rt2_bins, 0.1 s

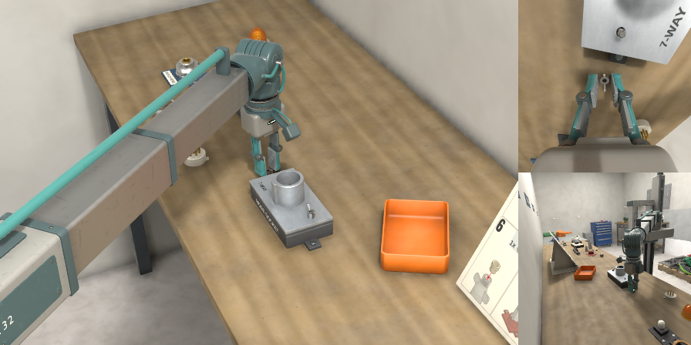R 673 -691 25, 0 0 -100, -24 97 0, 20. Base. Camera -614 -218 971, 77 -27 -57, -38 -92 -7

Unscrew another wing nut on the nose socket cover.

0 128 127 132 128 128 128 202 128 128 128
